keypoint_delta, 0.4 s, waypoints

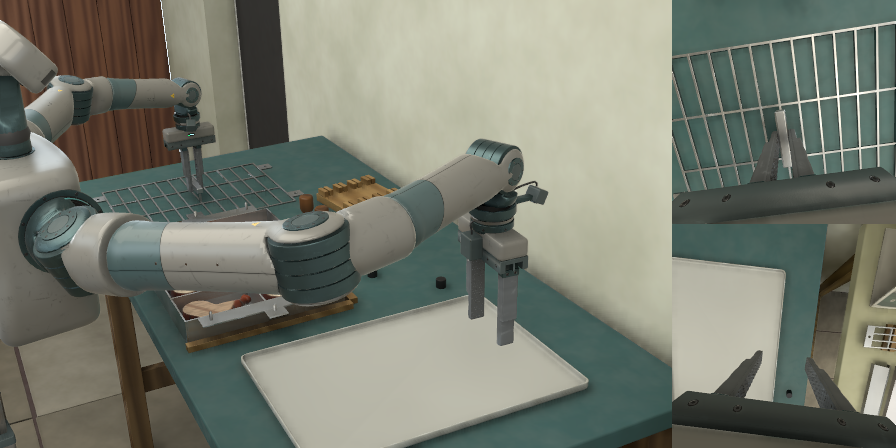R 202 730 1246, 0 100 0, 36 0 -93, 78. L -427 894 2323, 0 100 -1, -91 0 -41, 17. Base. Camera 929, -2 40 91, 100 5 0

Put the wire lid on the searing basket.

R500500501 L501439497517501508485500493 B500500500
